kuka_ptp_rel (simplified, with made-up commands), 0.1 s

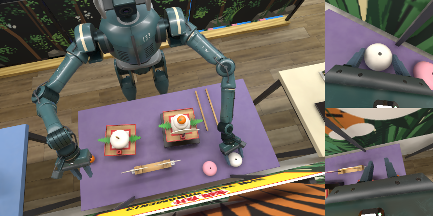R joints 82 44 -58 81 -118 85 29, 643 -303 281, 57 0 -82, 1 -100 0, 32. L joints 80 38 -117 53 -141 24 83, 716 405 19, 76 20 -62, 26 -96 1, 76. Torso joints 427. Base. Camera 705 23 1020, -35 5 -94, 21 98 -3

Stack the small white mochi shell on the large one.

L: PTP_REL {A1 1.44, A2 0.71, A3 -0.23, A4 1.58, A5 1.37, A6 0.56, A7 -1.59}
L: GRIP(74.0)
